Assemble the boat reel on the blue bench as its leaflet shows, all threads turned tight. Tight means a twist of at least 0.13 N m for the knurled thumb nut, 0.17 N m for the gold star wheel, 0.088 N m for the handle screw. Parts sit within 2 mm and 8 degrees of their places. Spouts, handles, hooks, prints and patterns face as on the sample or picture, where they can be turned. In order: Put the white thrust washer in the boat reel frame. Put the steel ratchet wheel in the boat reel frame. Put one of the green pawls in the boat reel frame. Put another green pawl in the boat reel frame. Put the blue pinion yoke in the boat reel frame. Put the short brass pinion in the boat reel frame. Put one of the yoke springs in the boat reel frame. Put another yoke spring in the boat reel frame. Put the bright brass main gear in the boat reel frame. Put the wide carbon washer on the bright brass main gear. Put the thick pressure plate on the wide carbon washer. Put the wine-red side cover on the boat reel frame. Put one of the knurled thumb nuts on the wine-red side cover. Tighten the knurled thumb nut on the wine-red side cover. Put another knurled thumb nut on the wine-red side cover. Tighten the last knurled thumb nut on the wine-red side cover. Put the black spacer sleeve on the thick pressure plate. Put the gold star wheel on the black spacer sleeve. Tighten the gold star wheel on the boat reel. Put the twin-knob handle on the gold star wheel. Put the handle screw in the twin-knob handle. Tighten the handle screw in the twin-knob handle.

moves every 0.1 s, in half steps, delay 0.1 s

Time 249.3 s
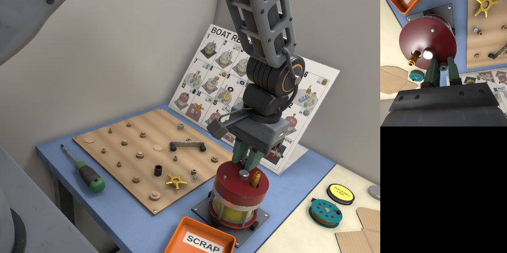C532 R539591361500600500422500563021e491481324

R500500500500390500500
R500500500500390500500
R500500500500390500500
R500500500500390500500
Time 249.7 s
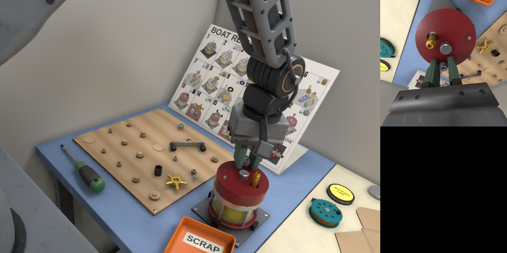C532 R539591361500600500401500484021e491481324

R500498500500390500500
R500498500500390500500
R500500500500390500500
R500500500500390500500
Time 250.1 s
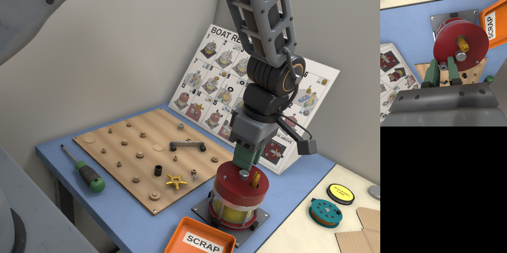C532 R539591361500600500437500422021e491481324

R500500500502390500500
R500500500502390500500
R500500500500398500500
R500500500500436500500
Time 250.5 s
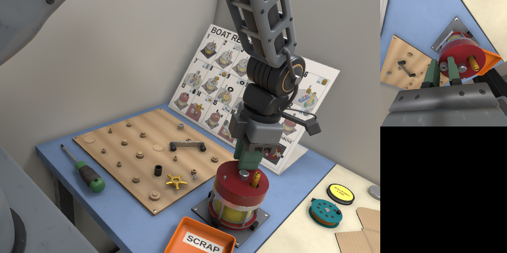C532 R539591361500600500525500403021e491481324

R500500500500478500500
hold
R500500500500500500480
hold
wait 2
